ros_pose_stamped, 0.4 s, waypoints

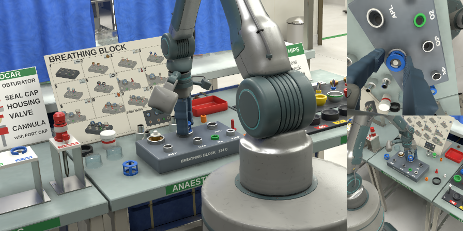R 510 26 72, 0 0 -100, -83 56 0, 48. Base. Camera -941 559 673, 89 -31 -34, -35 -93 -6
pose: {position: {x: 0.5101, y: 0.0263, z: 0.0721}, orientation: {x: -0.469, y: 0.883, z: 0.000, w: 0.002}}
gripper: {position: 0.0481}
base: {forward: 0.0000, left: 0.0000, turn_left: 0.000}

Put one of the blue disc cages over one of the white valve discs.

pose: {position: {x: 0.5101, y: 0.0263, z: 0.0741}, orientation: {x: -0.468, y: 0.884, z: 0.001, w: 0.000}}
gripper: {position: 0.0528}
base: {forward: 0.0010, left: 0.0002, turn_left: 0.000}
